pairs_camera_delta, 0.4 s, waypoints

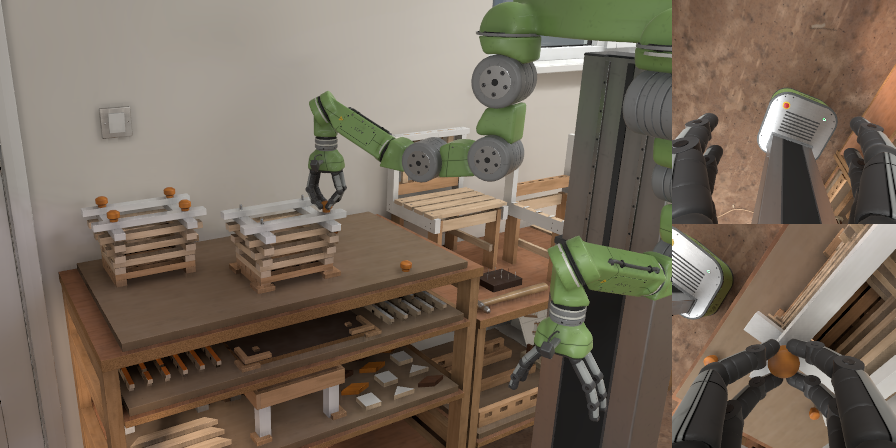R -26 -57 1817, 0 95 33, -94 -11 32, 6, tips 19 -11 145, 18 10 146, -18 10 146, -18 -9 146. L 396 304 1213, -1 95 33, -77 -21 60, 126, tips 18 74 147, 18 -74 147, -18 -74 147, -18 74 147. Base. Camera 770, 1 -95 -33

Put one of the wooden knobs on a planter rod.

R: position x=+1 y=+0 z=+0 rotation rx=-0.2 ry=+45.7 rz=+16.0 grip=-6 thumb thumb_x=-1 thumb_y=+9 thumb_z=-4 index index_x=+2 index_y=-16 index_z=-8 middle middle_x=+2 middle_y=-14 middle_z=-7 ring ring_x=+2 ring_y=+14 ring_z=-6 | L: position x=+0 y=+0 z=+0 rotation rx=+0.0 ry=+0.0 rz=+0.1 | base forward=+0 left=+0 turn_left=+0.0
